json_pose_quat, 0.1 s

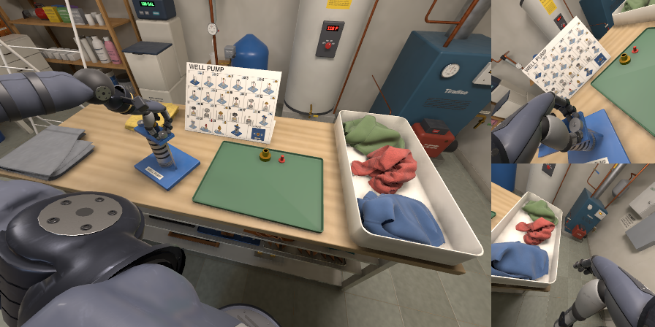R 516 -325 274, 0 0 -100, 100 0 0, 96, tips 15 -12 123, 21 106 124, 4 106 125, -13 107 122, -28 104 102. L 358 554 198, 0 0 -100, -98 -18 0, 22, tips 15 -29 125, 23 -66 125, 6 -65 126, -10 -40 65, -21 -39 59. Base. Head 36 47. Camera 114 47 586, 55 40 -73, 59 -81 0
{"right": {"position": [0.516, -0.325, 0.274], "rotation": [0.001, -0.707, -0.707, 0.000], "gripper": 0.096, "thumb": [0.015, -0.012, 0.123], "index": [0.021, 0.106, 0.124], "middle": [0.004, 0.106, 0.125], "ring": [-0.013, 0.107, 0.122], "little": [-0.028, 0.104, 0.102]}, "left": {"position": [0.358, 0.554, 0.198], "rotation": [0.001, -0.768, 0.640, -0.002], "gripper": 0.022, "thumb": [0.015, -0.029, 0.125], "index": [0.023, -0.066, 0.125], "middle": [0.006, -0.065, 0.126], "ring": [-0.010, -0.040, 0.065], "little": [-0.021, -0.039, 0.059]}, "base": [0.000, 0.000, 0.000], "head": [0.627, 0.822]}

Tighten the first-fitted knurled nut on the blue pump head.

{"left": {"rotation": [0.001, -0.759, 0.652, -0.001], "gripper": 0.005, "thumb": [0.018, -0.054, 0.115], "index": [0.022, -0.053, 0.121], "middle": [0.005, -0.052, 0.120], "ring": [-0.010, -0.040, 0.062], "little": [-0.021, -0.039, 0.056]}, "head": [0.626, 0.822]}
